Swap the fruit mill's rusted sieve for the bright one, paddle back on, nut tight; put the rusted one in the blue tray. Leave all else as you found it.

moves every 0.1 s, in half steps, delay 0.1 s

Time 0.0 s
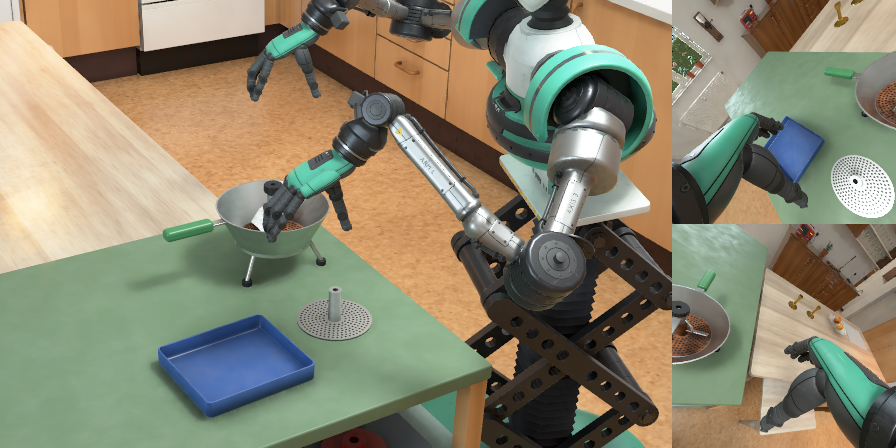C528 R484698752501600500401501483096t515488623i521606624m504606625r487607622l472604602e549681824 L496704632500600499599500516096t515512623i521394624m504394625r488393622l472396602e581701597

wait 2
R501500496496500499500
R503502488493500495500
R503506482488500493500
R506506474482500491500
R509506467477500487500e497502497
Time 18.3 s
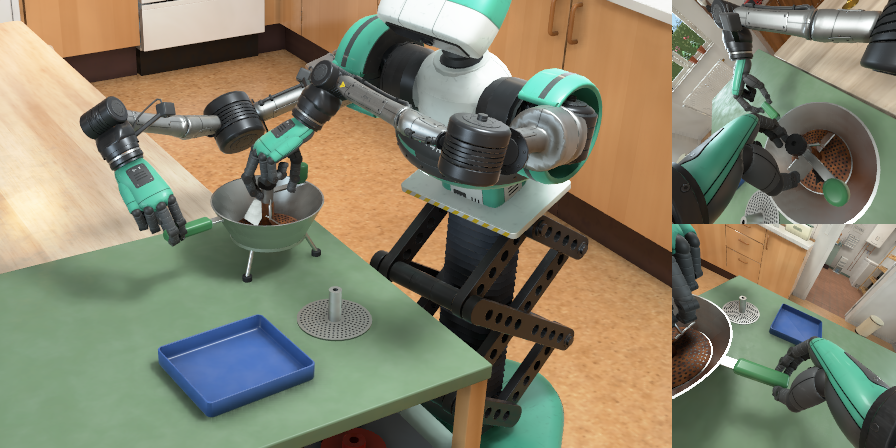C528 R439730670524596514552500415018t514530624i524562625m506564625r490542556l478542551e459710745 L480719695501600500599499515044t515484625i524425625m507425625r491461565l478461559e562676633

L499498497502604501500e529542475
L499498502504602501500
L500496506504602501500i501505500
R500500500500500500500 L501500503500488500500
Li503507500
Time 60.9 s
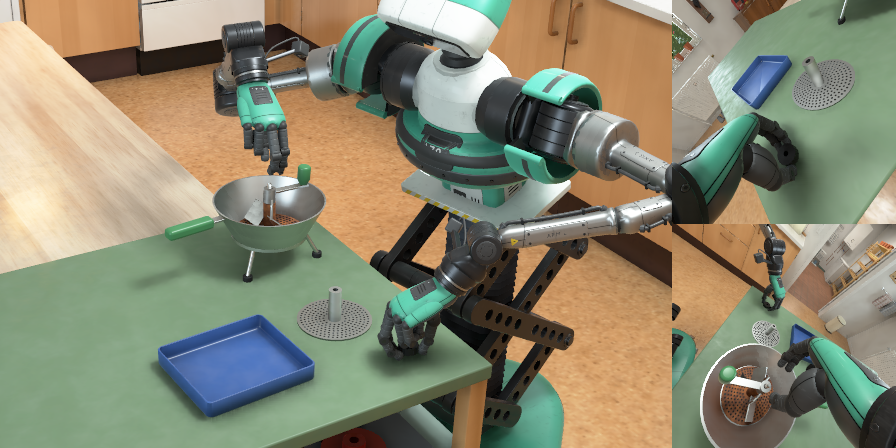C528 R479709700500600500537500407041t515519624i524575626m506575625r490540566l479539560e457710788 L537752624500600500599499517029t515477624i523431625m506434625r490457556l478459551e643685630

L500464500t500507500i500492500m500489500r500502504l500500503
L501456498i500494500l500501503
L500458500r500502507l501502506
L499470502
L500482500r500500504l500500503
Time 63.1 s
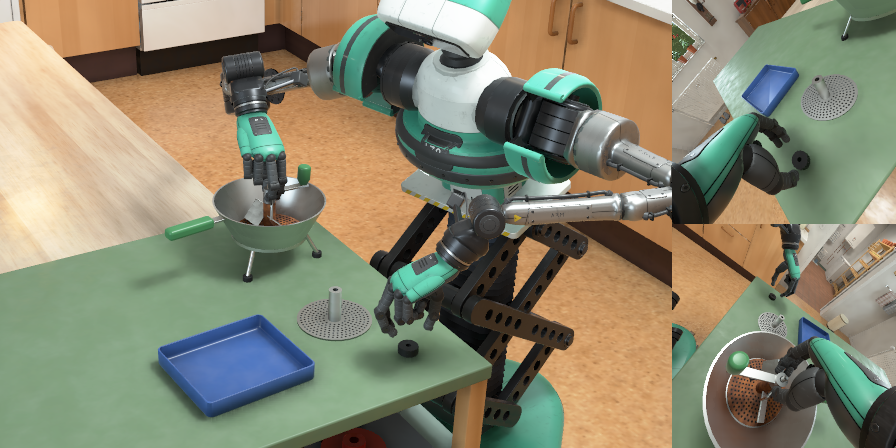C528 R479723700500600500537500407019t515528625i524561626m506563625r490540566l479539560e461713796 L537742623500600500599499517044t515483624i523424625m506424625r490459566l479460559e644684631

Rm500496500
Rm500495500
Rm500494500
Rt500503500i500499500m500499500
R499500502502502501500t501510498i499495499m500497498r500501499l500500499
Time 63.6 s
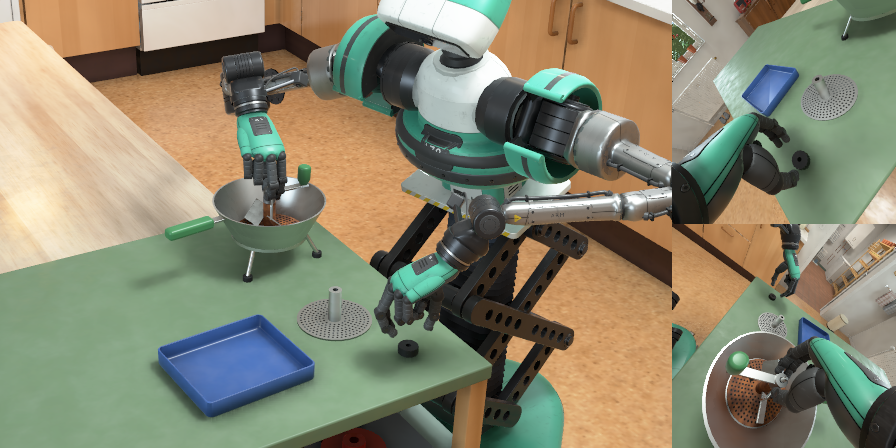C528 R479723700500600500537500407018t515527625i524560626m506559626r490540566l479539560e461713796 L537742623500600500599499517044t515483624i523424625m506424625r490459566l479460559e644684631

Rt501517495i499492497m500494496r500500497l500500497
R500500500500500500500t502519494i498490496m499491495l501500497
Rt501514496i499492497m499493497r500500497
Rr500500497l501501497
Rr500500497
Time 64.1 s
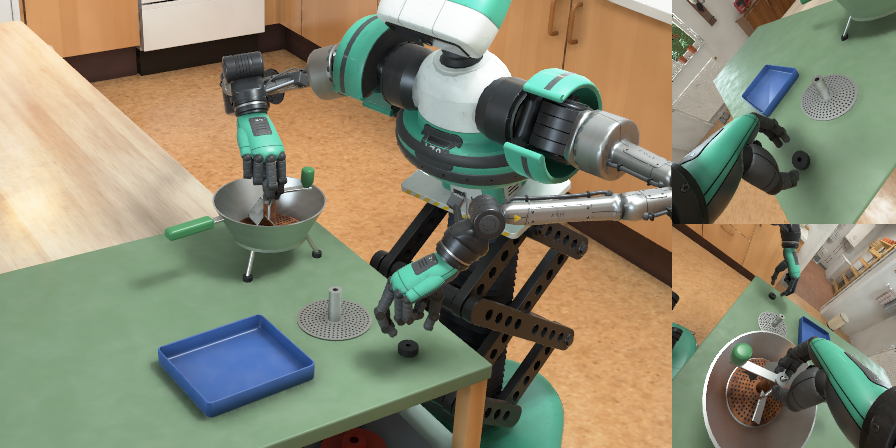C528 R479723700500600500537500407013t516530624i524559625m506558625r490540562l479539556e461713795 L537742623500600500599499517044t515483624i523424625m506424625r490459566l479460559e644684631

R500496500r500500497l500500498 L499498502t500497500i500503500m500503500
R500478500r500500497l500500498 L490490515500504500500t500496500i500502500m500502500
R500460500 L477480530500510500500t501490499i500505499m500504499r500500498l500500498
R499448502t500516495i498492497m500493497r500501498l500501498 L464468546500516500500t500499500i500501500m500501500r499500500l500501500
R500442500t500515495m500494497 L455460559500520500500r500500501
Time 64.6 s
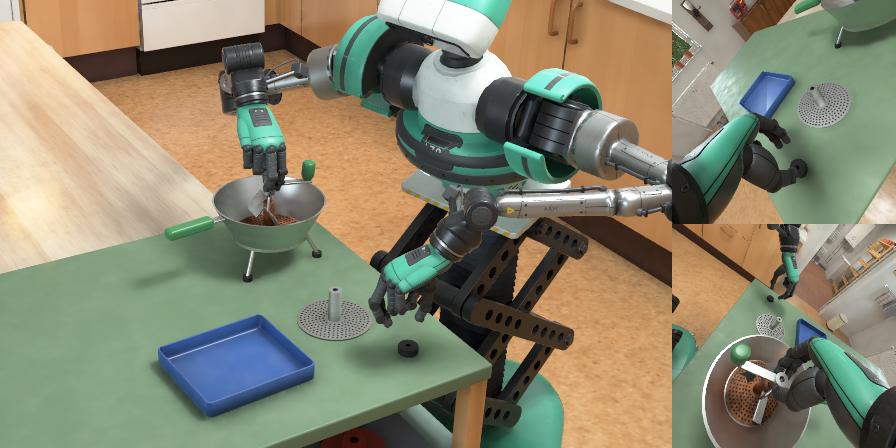C528 R479716700500600500537500407013t516530624i524559625m506558625r491540558l479540553e459712792 L532738629501600500600499510034t515476624i523428625m506428625r490460565l478461558e640682629

R500442500t500513496r499501499 L447456567500522500500
R502442501r499501499l500501499 L446456571500522500500
R502442501t500514495 L446458571502524501500
R497442501t500517495i498491497m500493497r500501499 L445460573501524503500e428462482
R487446499t500519494i498490497m500492497r500501499 L443460572501522503500
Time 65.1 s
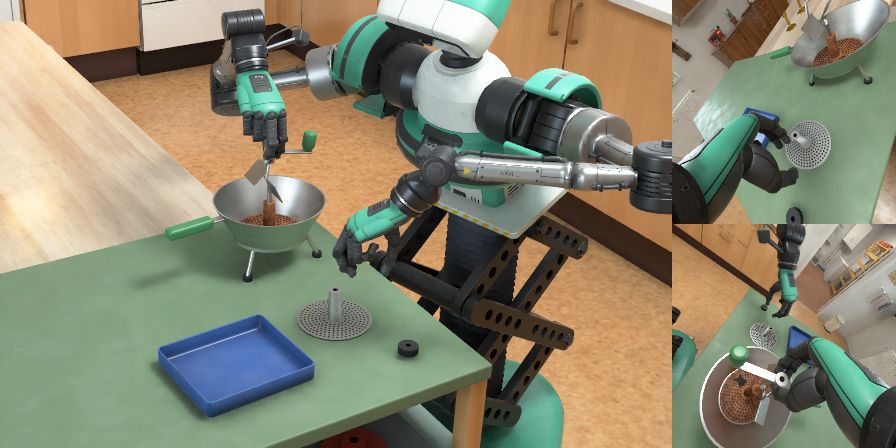C528 R478701700500600500537500407013t515530624i524559625m506558625r490541557l478541551e456707783 L517727649501600500599499488038t515480624i523427625m506427625r490460566l478461559e622673623

R477450499t501520493i498490496 L443460572500522500500
R461466495500498500500i498489496m500491496r500502499 L445464573500524500500e418464500
R445480493t501519494 L445460573501524503500
R426494490500498500500 L443460572502522501500
R409498490500496500500 L445460573502522501500
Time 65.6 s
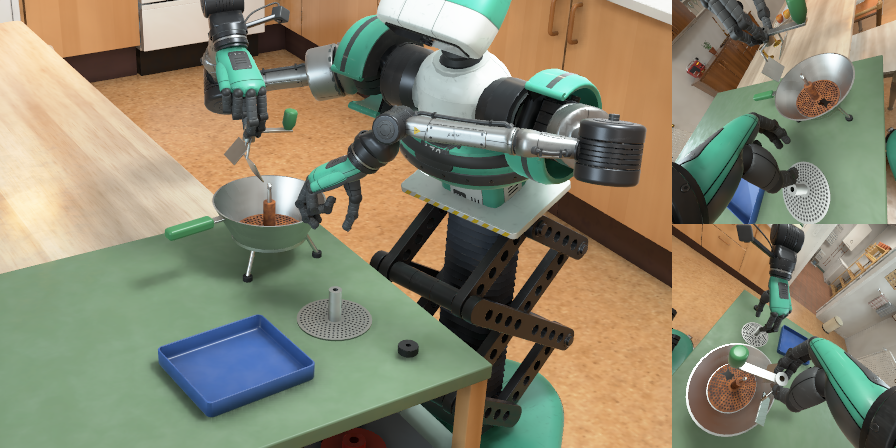C528 R466693698500600500538500408013t515531624i525558625m506558625r490543556l478541551e454704778 L502716668501600500594499467038t515480624i523427625m506427625r490460566l478461559e600664623

R401508489500496500500 L444464575499524502500e417478519
R399514488 L442464574499524502500e415482524
R399524488499496502500 L442472576502522501500e415488529
R399532488 L442482576502522501500e416494533
R406542488499498502500 L442490574501522503500e419500536
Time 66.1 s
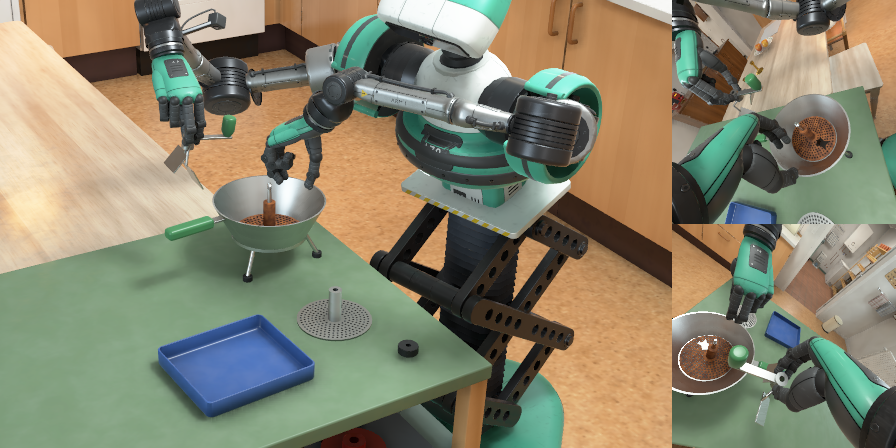C528 R438698695501600500542500409013t515531624i525558625m506558625r490543556l478541551e453703773 L486708689501600500585499447038t515480624i523427625m506427625r490460566l478461559e576660630

R414552489499496502500 L449498568501520503500e428508534
R424568491 L466510547501514503500e452510524
R436580492501496503500 L484520524500506500500
R451588493 L495516507500502500500
R462584491499498502500 L499506502
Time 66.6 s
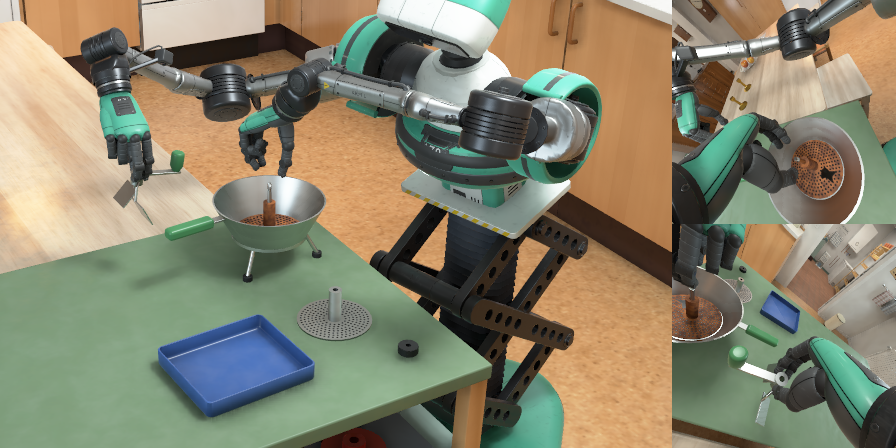C528 R419718693500600501545500411013t515531624i525558625m506558625r490543556l478541551e454705769 L478710700501600500578499438038t515480624i523427625m506427625r490460566l478461559e564662636

R475566497499498502500
R485544500 L502500501
R491520501
R498508499
hold
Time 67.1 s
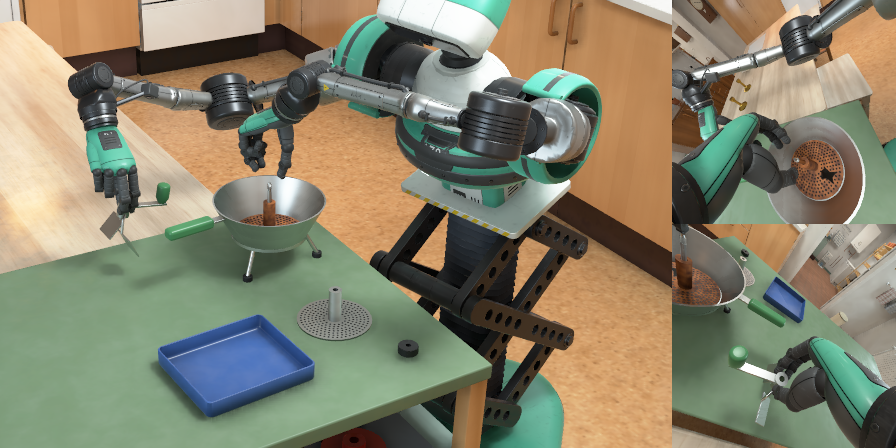C528 R415729692500600500545500411013t515531624i525558625m506558625r490543556l478541551e454708768 L478711700500600500578500438038t515480624i523427625m506427625r490460566l478461559e564662636

Ri497489496m500492497
hold
hold
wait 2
R502496501
hold
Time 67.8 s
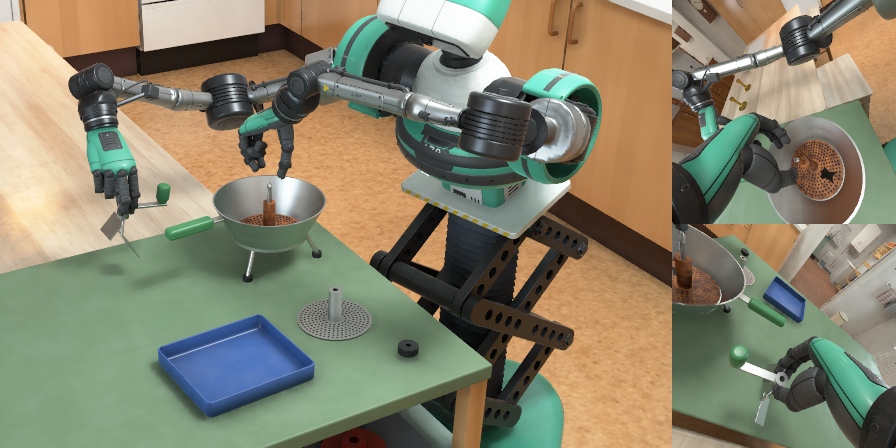C528 R415729692500600500545500411013t515531624i524559625m506559625r490543556l478541551e454709768 L478711700500600500578500438038t515480624i523427625m506427625r490460566l478461559e564662636

hold
hold
L497516501t500499500i500501500
L496536500t501494499i500503499m500503499r500500498l500499499
L497550501t500495500i500505500m500505500r499500500l500499500
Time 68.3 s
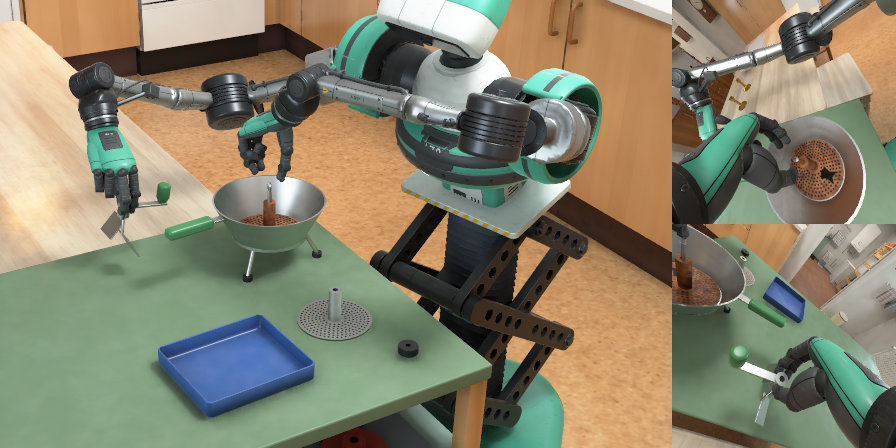C528 R415728692500600500545500411013t515531624i524559625m506559625r490543556l478541551e454709768 L477715700501600500578500438036t515478624i523428625m506428625r490460566l478461559e564663636

L498554499
L500552500t500498501i500503501m500504501r500500501
L502546501t500497500i500505500m500504500e496512499
L502540501t500496500i500506500m500505500e498506499
L500532500t500495500i500506500m500505500
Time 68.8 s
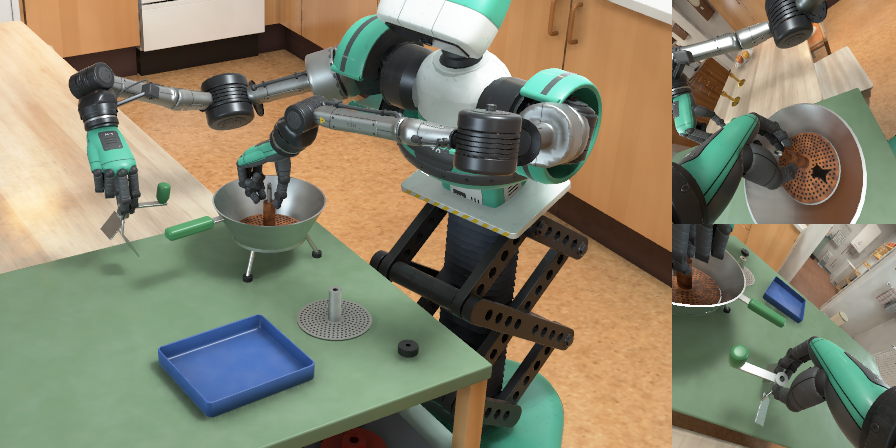C528 R415728692500600500545500411013t515531624i524559625m506559625r490543556l478541551e454708768 L477728700500600500578500438023t515473624i523435626m506435625r490460566l478461559e562668635

L500518500t500501500i500506500m500505500
Li500506500m500505500
Lm500505500
L502500501i500500499m500505500
Ri497488495 Lm500505500
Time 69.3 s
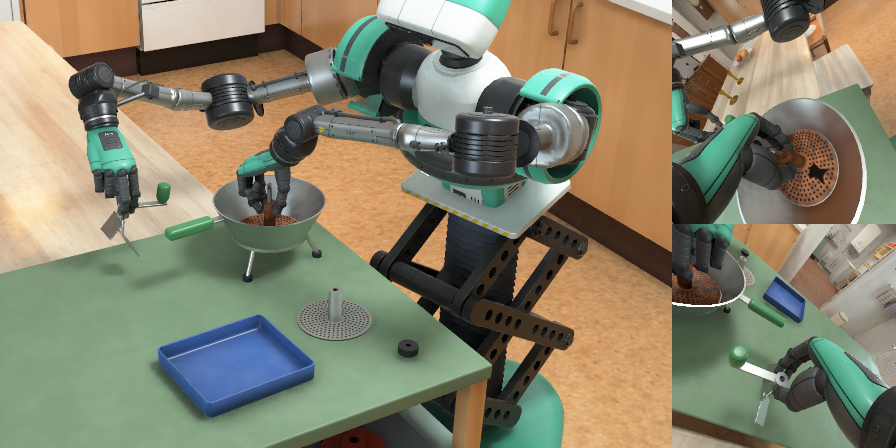C528 R415728692500600500545500411013t515531624i524559625m506559625r490543556l478541551e454709768 L477730700500600500578500438018t515474624i524441626m506443626r490460566l478461559e562669635

Lm500503500
Lt501493499i500505499m500502498r500500499
Lt501490498i499506499m500503497r500500497l501500498
hold
Lt501491498i499506499m500504499r500500497l501499497
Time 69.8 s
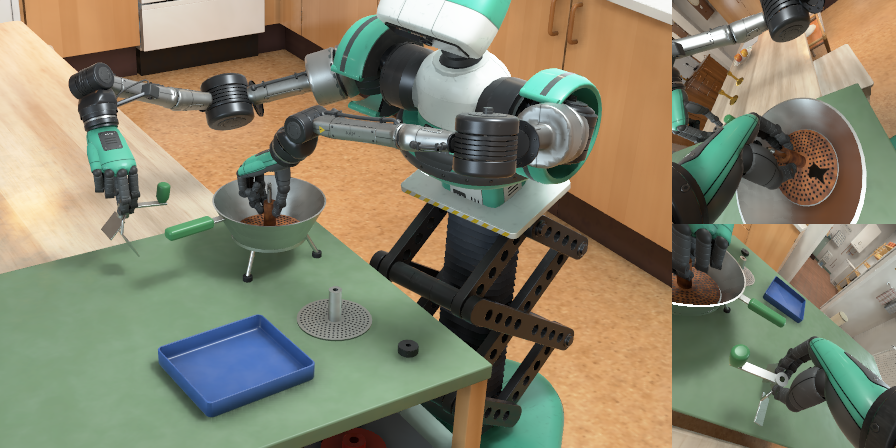C528 R415728692500600500545500411013t515530624i523559625m506558625r490543556l478541551e454709768 L477731700500600500578500438015t515472624i524442625m506444625r490460564l479460558e562669635

L502498501t501489497i499507498m500504498r500500497
Lm500505498r500500497l500500498
L501498503r500500497l500500498
Li498507497r500500497l500500498
Lt501489497m500504498l500499498
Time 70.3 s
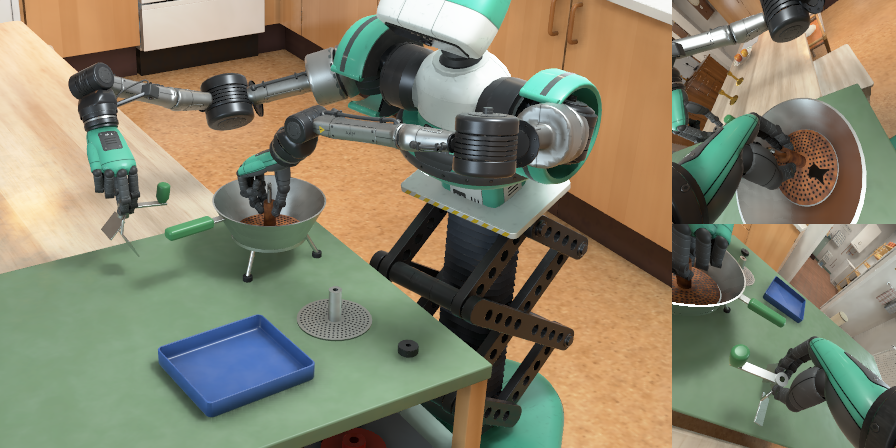C528 R415729692500600500545500411013t515530624i523559625m506558625r490543556l478541551e454709768 L477730700500600500578500438014t515472624i524442625m506445625r490460560l479460554e562669635

Lr500499497l500499498
L502486501
L502466501l500499498
L502448501r499499499
L502438501
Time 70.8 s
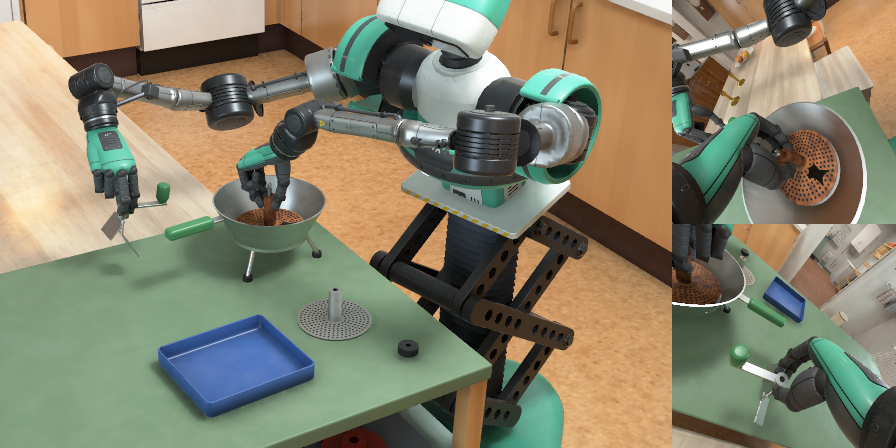C528 R415729692500600500545500411013t515530624i523559625m506558625r490543556l478541551e454709768 L477724700500600500578500438014t514472624i523442625m506444625r490459557l478458551e562667635

L502434501t502488497i499508497r500499499e507474505
L502432501t503486497i499509497m500505498r500499499e509474504
L502432501t503485496i498510497m499506498e504476506
L500434500t503484496e505474509
Rt500520493m500493497 L499436491500498500500i498511496
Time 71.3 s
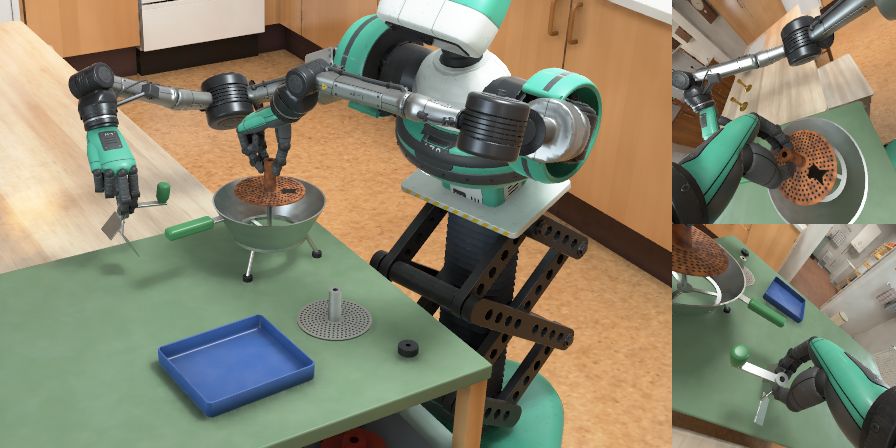C528 R415728692500600500545500411013t515530624i523559625m506558625r490543556l478541551e455708768 L477706700500600500578500438013t515471624i524442626m506445625r490457556l478458551e564660636

L499444476500496500500
L495462453500492500500
L493482431500488500500
L494498412500484500500
L494508403500482500500m501503498e535508477
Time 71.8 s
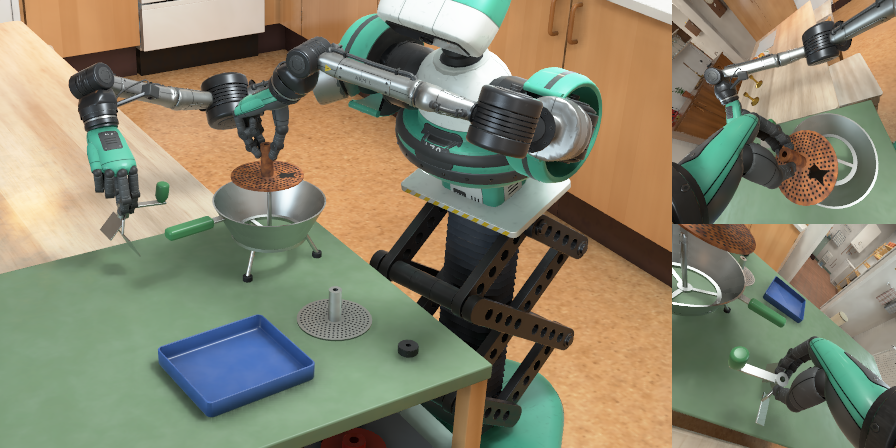C528 R415729692500600500545500411013t514531624i523559625m506559625r490543556l478541551e455708768 L476698685500600500584500445012t515471624i525442626m505446625r490457556l478458551e569660633

L493518400500482500500
L492528402500480500500
L493536405498480499500
L495540405498482499500
L494542407500482500500e519520486
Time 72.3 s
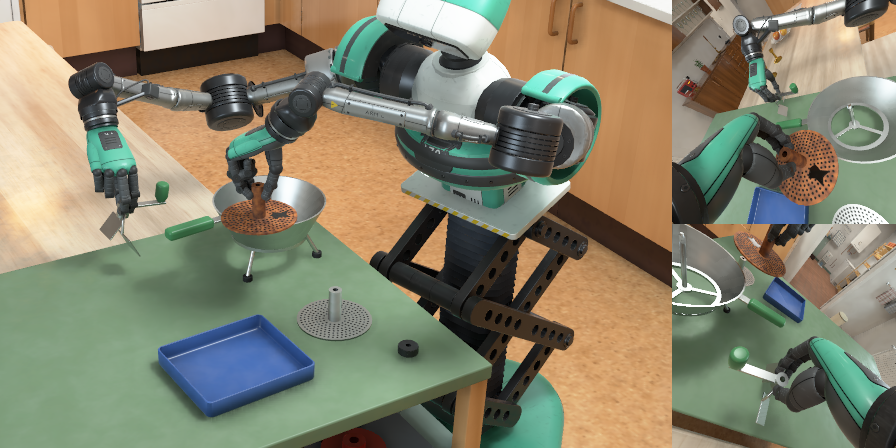C528 R415728692500600500545500411013t514531624i523559625m506559625r490543556l478541551e454709768 L474707658500600500592500461012t515471624i525442626m507445625r490457556l478458551e576666628

L492544406499480502500i497512495m499503499e513520488
L492544406497480501500e511524489
L494546407498482499500e506526491
L494546407500482500500e500524494
L492544406499482502500e500524496
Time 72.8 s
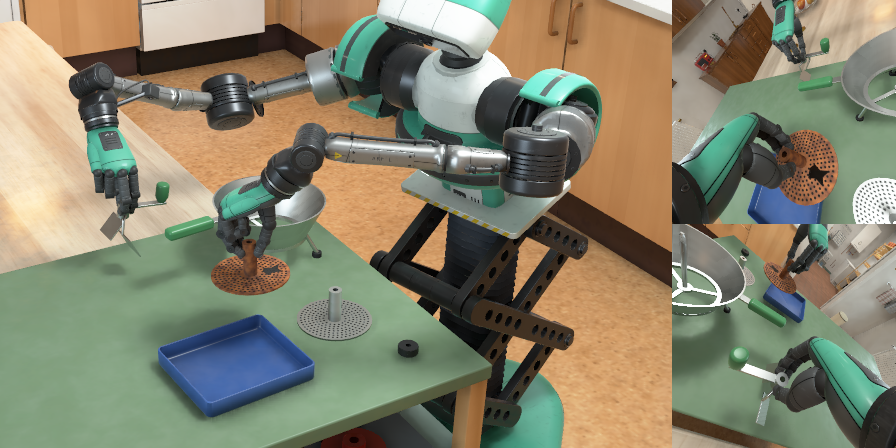C528 R415728692500600500545500411013t514531624i523559625m506559625r490543556l478541551e454708768 L471719633500600501598500478012t515471624i525442625m506446625r490457556l478458551e578672625

Rt502520493 L493544409499482502500e494524498
L494542413498482499500
L494534429498484499500
L497526449499488502500
L497512469499494502500
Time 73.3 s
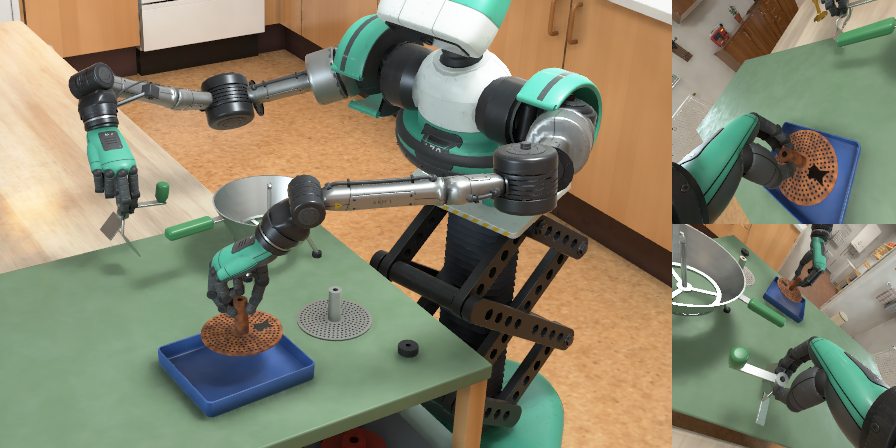C528 R415729692500600500545500411013t514531624i523559625m506559625r490543556l478541551e455708768 L470730612500600501600500493012t515471624i525442625m506446625r490457556l478458551e576679625

L499504487
hold
Lt504484495i496513495m500502499
hold
hold
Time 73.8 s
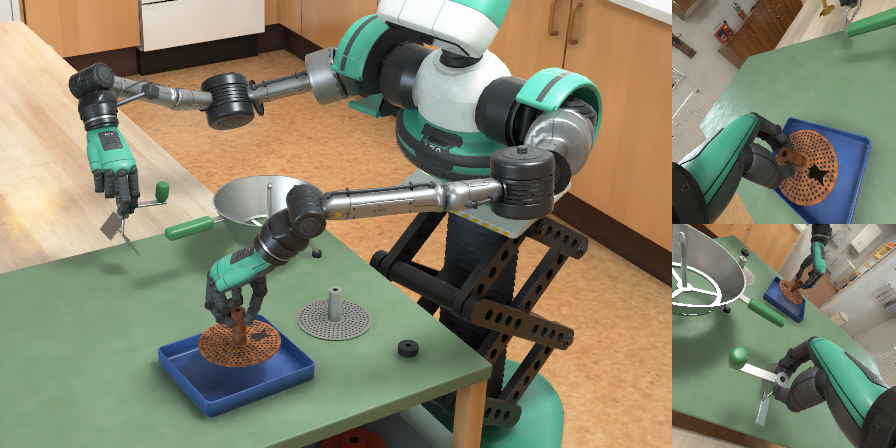C528 R415728692500600500545500411013t514531624i523559625m506559625r490543556l478541551e455708768 L470731610500600500600500493012t515471624i524442626m506445625r490457556l478458551e575680625

Rt503519493 L499516504
L497534507
L499546508
L500544504
L502534501
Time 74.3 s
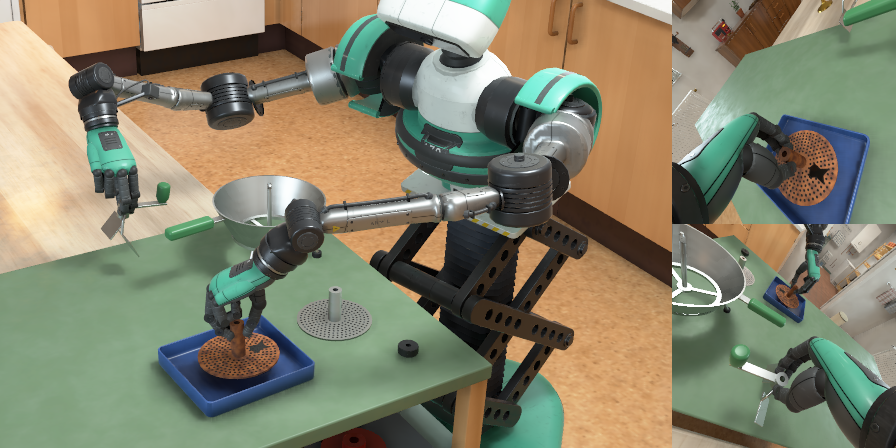C528 R415729692500600500545500411013t515531624i523559625m506559625r490543556l478541551e455708768 L469740611500600500600500493012t516471624i523441626m506446625r490457556l478458551e574684625

L501522498t501489497i498511496m500501500
L500512500t500496499i499504499
L499506502t500501500i500499500m500499500e497494501
Li500498500m500498500e502494501
Lt500501500i500498500m500497500
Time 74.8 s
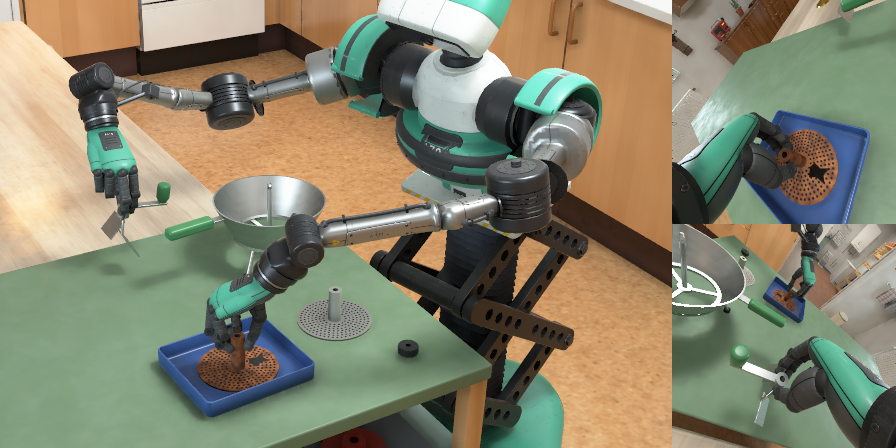C528 R415728692500600500545500411013t515531624i523559625m506559625r490543556l478541551e454708768 L469743611500600500600500494016t515473624i523440626m506445625r490457556l478458551e574685625

L502500501t500502500i500498500m500497500
Lt500505500i500493500m500492500r500501501l500501501
Lt500509500i500489500m500485500r500503503l500500503
Lt500506500r500502506l500501504
Lt500502500m501492500l501503504
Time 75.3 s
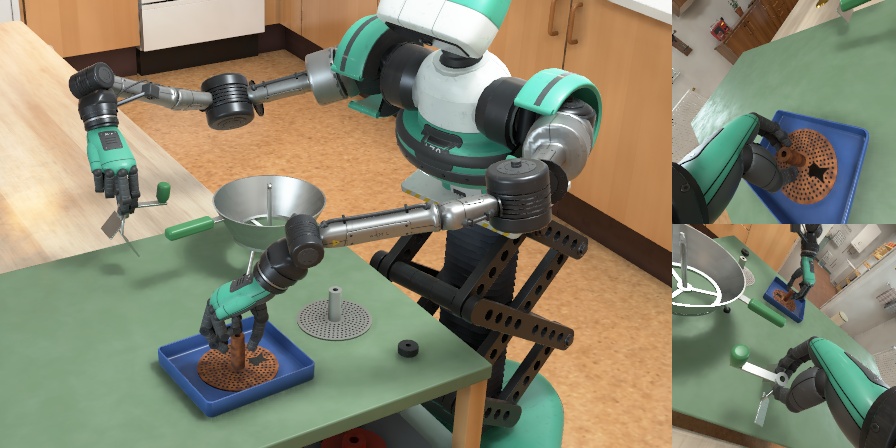C528 R415728692500600500545500411013t515531624i523559625m506559625r490543556l478541551e454708768 L469744611500600500600500493036t515480624i523429626m506430625r490460559l478459554e574685625

L500496500t500498500r500500503l501502505
L502478501t500499500i500499499m501498500r500500502
L505458504r500500502
L517444516i500499500r500500502l500500502
L534446533500502500500r500500502
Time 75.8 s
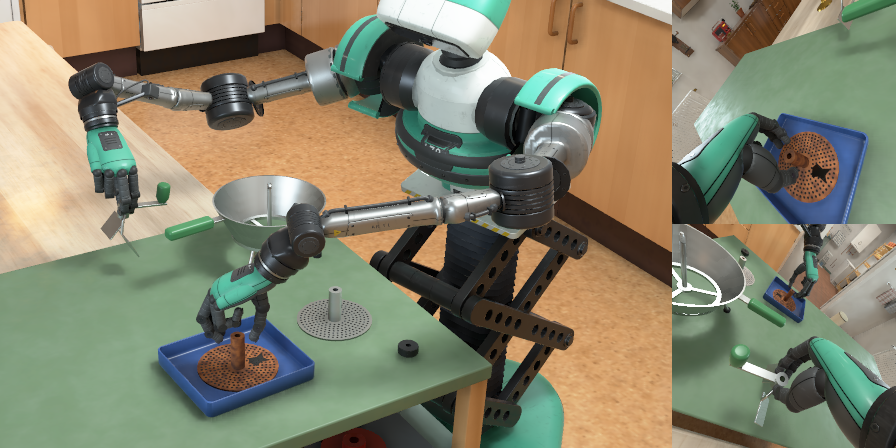C528 R415729692500600500545500411013t515531624i523559625m506559625r490543556l478541551e454708768 L471736612500600500600500494038t515479624i523427625m507427625r490460564l479461559e577681624

L553464549500506500500r500500502e558462484
L566486561500506500500e569470484
L574496568501506498500r500500501e574482487
L574498573501506498500e573486490
L574498573501506498500e567488494
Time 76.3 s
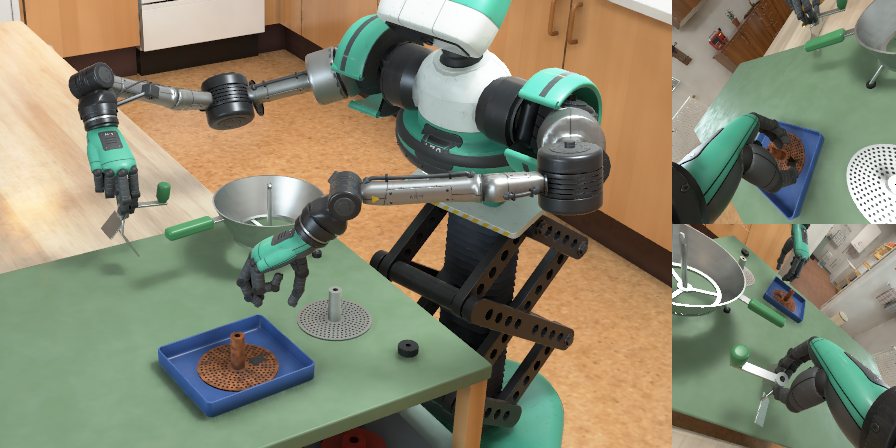C528 R415729692500600500545500411013t515531624i523559625m506559625r490543556l478541551e454708768 L490731631499600499599501488038t515479624i523427626m507426625r490460566l478461560e595674620

L575500571501508498500e564494497
L574500568503508499500e560496500
L567500565503506499500
L551500550501504498500
L534498533
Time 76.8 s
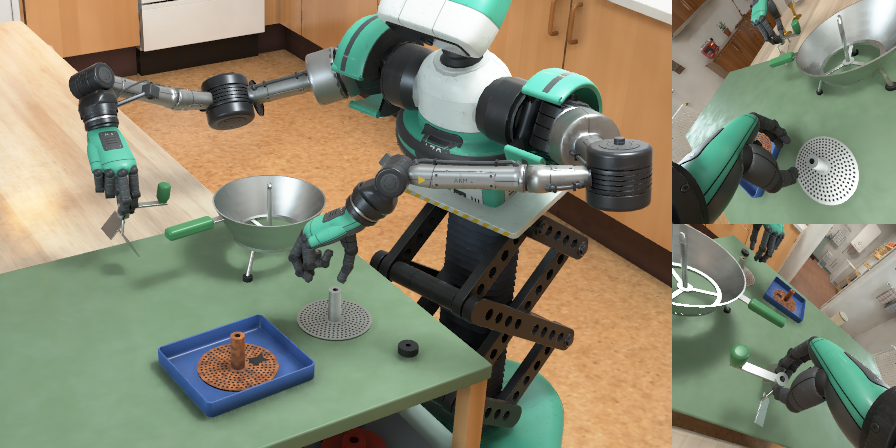C528 R415728692500600500545500411013t515531624i523559625m506559625r490543556l478541551e454708768 L505731646499600499599501483038t515479624i523427626m507426625r490460566l478461560e611673620

L519500518501502498500
hold
hold
hold
L502500501
